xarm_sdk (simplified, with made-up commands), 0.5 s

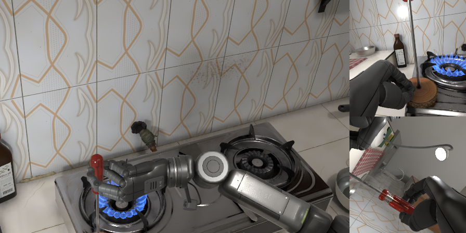R 715 146 268, 88 48 -4, -48 88 -1, 17, tips 15 31 124, 24 63 125, 6 63 125, -10 43 56, -22 41 51. L 690 167 31, 49 -42 -76, -87 -32 -38, 0, tips 14 -42 123, 22 -51 126, 4 -50 125, -13 -51 122, -28 -53 109. Base. Camera 45 472 1016, 63 -47 -63, -53 -84 9
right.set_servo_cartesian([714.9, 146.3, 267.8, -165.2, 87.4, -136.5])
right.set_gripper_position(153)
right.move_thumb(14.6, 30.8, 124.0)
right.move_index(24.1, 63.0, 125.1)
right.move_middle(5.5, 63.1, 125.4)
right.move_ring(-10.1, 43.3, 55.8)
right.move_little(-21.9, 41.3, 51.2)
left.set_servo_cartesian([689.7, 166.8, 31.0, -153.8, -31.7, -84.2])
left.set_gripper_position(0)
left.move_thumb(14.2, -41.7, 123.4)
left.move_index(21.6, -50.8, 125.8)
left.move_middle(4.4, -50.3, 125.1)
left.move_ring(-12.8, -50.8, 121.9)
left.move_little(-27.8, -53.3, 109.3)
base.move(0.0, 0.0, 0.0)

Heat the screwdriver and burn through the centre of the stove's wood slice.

right.set_servo_cartesian([715.4, 146.3, 264.0, -164.0, 87.0, -135.2])
right.set_gripper_position(21)
right.move_thumb(17.2, 55.0, 115.0)
right.move_index(22.3, 50.3, 120.5)
right.move_middle(5.8, 50.4, 119.9)
left.set_servo_cartesian([689.4, 166.5, 26.6, -154.3, -31.7, -83.9])
left.move_thumb(14.9, -44.7, 123.0)
left.move_index(21.3, -48.1, 124.8)
left.move_middle(4.4, -49.3, 125.0)
